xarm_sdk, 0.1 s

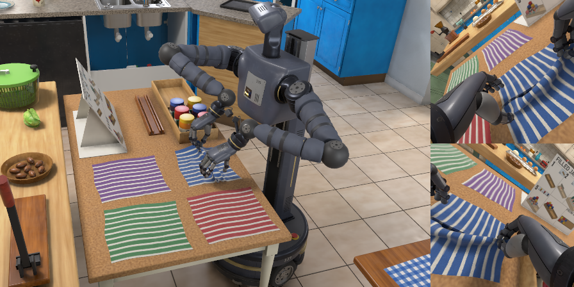R 394 23 49, 7 9 -99, 95 -31 4, 0, tips 16 45 122, 21 58 125, 4 57 124, -12 52 121, -28 55 109. L 436 197 43, 0 -11 -99, -95 30 -3, 66, tips 15 -6 125, 21 -87 126, 4 -87 125, -13 -88 122, -27 -89 109. Base. Camera 1258 1371 1035, -49 -70 -52, -84 54 5
right.set_servo_cartesian([394.2, 22.6, 49.1, 177.9, -6.2, 72.1])
right.set_gripper_position(0)
right.move_thumb(15.9, 45.1, 121.5)
right.move_index(20.8, 58.5, 125.4)
right.move_middle(4.4, 56.6, 124.4)
right.move_ring(-12.4, 52.4, 121.5)
right.move_little(-28.1, 54.6, 109.5)
left.set_servo_cartesian([435.6, 196.8, 43.1, -178.2, -5.9, -107.9])
left.set_gripper_position(585)
left.move_thumb(14.8, -6.4, 124.6)
left.move_index(20.8, -87.4, 125.8)
left.move_middle(4.0, -87.4, 125.5)
left.move_ring(-12.7, -88.1, 121.6)
left.move_little(-27.0, -88.8, 109.3)
base.move(0.0, 0.0, 0.0)

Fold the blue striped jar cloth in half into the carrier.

right.move_thumb(17.0, 56.0, 116.6)
right.move_index(20.1, 47.2, 121.3)
right.move_middle(4.5, 53.2, 123.0)
right.move_ring(-12.4, 52.3, 121.4)
right.move_little(-28.0, 54.6, 109.5)
left.set_servo_cartesian([433.6, 197.3, 42.9, -178.2, -5.9, -107.9])
left.set_gripper_position(618)
left.move_thumb(14.8, -4.5, 124.6)
left.move_index(20.8, -89.1, 125.8)
left.move_middle(4.0, -89.3, 125.5)
left.move_ring(-12.7, -89.9, 121.5)
left.move_little(-27.2, -91.5, 108.3)
base.move(0.1, 0.0, 0.0)
